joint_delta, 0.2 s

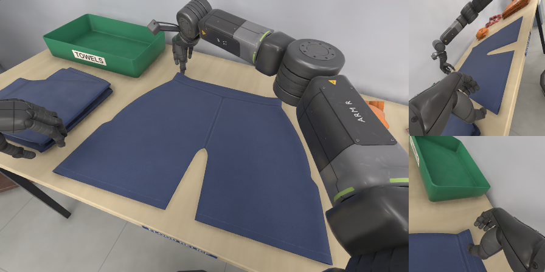R joints 102 28 -93 50 -108 58 -145, 757 -262 55, 0 0 -100, 99 -13 0, 46, tips 15 17 124, 21 77 125, 4 78 125, -12 78 122, -28 80 109. L joints 83 49 -62 96 113 -68 -47, 511 133 87, 4 -21 -98, -5 98 -21, 45, tips 15 -17 124, 21 -77 125, 4 -77 125, -12 -78 122, -28 -80 109. Torso joints 173. Base. Head -26 41. Camera 158 -36 448, 55 -33 -77, -43 -90 8

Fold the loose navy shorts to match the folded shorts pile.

R500500500500500500500501t500500500i500500500m500500500r500501500l500501500 L551472450487489474521501t500500500i500500500m500501500r500500500l500500500 B500500500
